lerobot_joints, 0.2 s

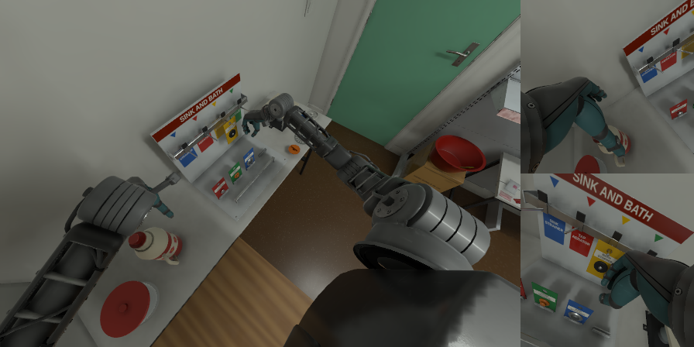R joints 10 41 6 92 51 -65 -1, 573 -455 254, 7 17 -98, 100 -1 7, 15, tips 15 32 124, 23 62 125, 6 62 125, -10 40 66. L joints 75 23 -73 109 44 -97 75, 522 -1 421, 0 0 -100, -100 0 0, 96, tips 15 12 123, 21 -106 124, 4 -106 125, -13 -107 122. Torso joints 533. Camera 200 -51 873, 29 -37 -88, -79 -61 0
{"right_j1.pos": 10.2, "right_j2.pos": 40.6, "right_j3.pos": 6.1, "right_j4.pos": 91.8, "right_j5.pos": 51.0, "right_j6.pos": -65.1, "right_j7.pos": -1.1, "right_grip.pos": 16, "right_thumb_x.pos": 15.1, "right_thumb_y.pos": 31.7, "right_thumb_z.pos": 124.0, "right_index_x.pos": 23.4, "right_index_y.pos": 62.0, "right_index_z.pos": 125.4, "right_middle_x.pos": 6.1, "right_middle_y.pos": 62.3, "right_middle_z.pos": 125.3, "right_ring_x.pos": -10.1, "right_ring_y.pos": 40.5, "right_ring_z.pos": 65.6, "left_j1.pos": 75.2, "left_j2.pos": 23.0, "left_j3.pos": -72.6, "left_j4.pos": 108.7, "left_j5.pos": 43.5, "left_j6.pos": -97.5, "left_j7.pos": 75.0, "left_grip.pos": 100, "left_thumb_x.pos": 15.1, "left_thumb_y.pos": 12.0, "left_thumb_z.pos": 123.1, "left_index_x.pos": 21.1, "left_index_y.pos": -105.7, "left_index_z.pos": 124.2, "left_middle_x.pos": 4.0, "left_middle_y.pos": -106.2, "left_middle_z.pos": 125.3, "left_ring_x.pos": -12.5, "left_ring_y.pos": -106.9, "left_ring_z.pos": 121.6, "t1.pos": 533.3}

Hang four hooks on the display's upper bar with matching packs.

{"right_j1.pos": 8.6, "right_j2.pos": 38.5, "right_j3.pos": 4.4, "right_j4.pos": 87.7, "right_j5.pos": 49.8, "right_j6.pos": -60.5, "right_j7.pos": -3.7, "right_grip.pos": 16, "right_thumb_x.pos": 15.3, "right_thumb_y.pos": 31.8, "right_thumb_z.pos": 124.0, "right_index_x.pos": 23.5, "right_index_y.pos": 61.7, "right_index_z.pos": 125.4, "right_middle_x.pos": 6.1, "right_middle_y.pos": 62.1, "right_middle_z.pos": 125.3, "right_ring_x.pos": -10.1, "right_ring_y.pos": 40.3, "right_ring_z.pos": 65.5, "left_j1.pos": 75.2, "left_j2.pos": 22.9, "left_j3.pos": -72.6, "left_j4.pos": 108.7, "left_j5.pos": 43.5, "left_j6.pos": -97.5, "left_j7.pos": 75.0, "left_grip.pos": 100, "left_thumb_x.pos": 15.1, "left_thumb_y.pos": 12.0, "left_thumb_z.pos": 123.1, "left_index_x.pos": 21.1, "left_index_y.pos": -105.7, "left_index_z.pos": 124.2, "left_middle_x.pos": 4.0, "left_middle_y.pos": -106.2, "left_middle_z.pos": 125.3, "left_ring_x.pos": -12.5, "left_ring_y.pos": -106.9, "left_ring_z.pos": 121.6, "t1.pos": 533.3}
